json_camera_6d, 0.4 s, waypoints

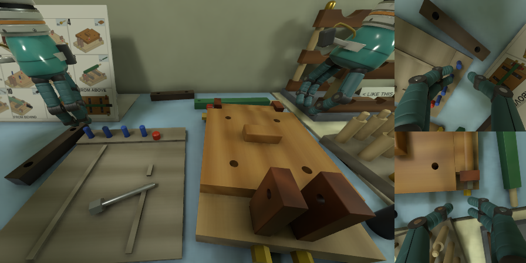R 272 -66 318, -26 72 64, 11 -64 76, 27, tips 0 -22 146, 12 22 147, -12 22 146. L -266 -39 301, 0 77 64, -48 -56 67, 27, tips 0 23 146, 12 -21 146, -12 -21 147. Base. Head 0 40. Camera 242, 0 -77 -64
{"right": {"position": [0.272, -0.066, 0.318], "rotation": [-0.960, -0.267, -0.085, 0.110, -0.639, 0.762], "gripper": 0.027, "thumb": [0.000, -0.022, 0.146], "index": [0.012, 0.022, 0.147], "middle": [-0.012, 0.022, 0.146]}, "left": {"position": [-0.266, -0.039, 0.301], "rotation": [-0.877, 0.306, -0.369, -0.480, -0.562, 0.674], "gripper": 0.027, "thumb": [0.000, 0.023, 0.146], "index": [0.012, -0.021, 0.146], "middle": [-0.012, -0.021, 0.147]}, "base": [0.000, 0.000, 0.000], "head": [-0.001, 0.697]}

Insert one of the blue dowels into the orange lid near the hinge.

{"right": {"position": [0.271, -0.065, 0.317], "rotation": [-0.960, -0.267, -0.085, 0.110, -0.638, 0.762], "gripper": 0.028, "thumb": [0.000, -0.023, 0.146], "index": [0.012, 0.021, 0.147], "middle": [-0.012, 0.022, 0.147]}, "left": {"position": [-0.264, -0.010, 0.326], "rotation": [-0.878, 0.305, -0.369, -0.478, -0.562, 0.675], "gripper": 0.026, "thumb": [0.000, 0.023, 0.146], "index": [0.012, -0.021, 0.146], "middle": [-0.012, -0.021, 0.147]}, "base": [0.000, 0.000, 0.000], "head": [0.001, 0.697]}
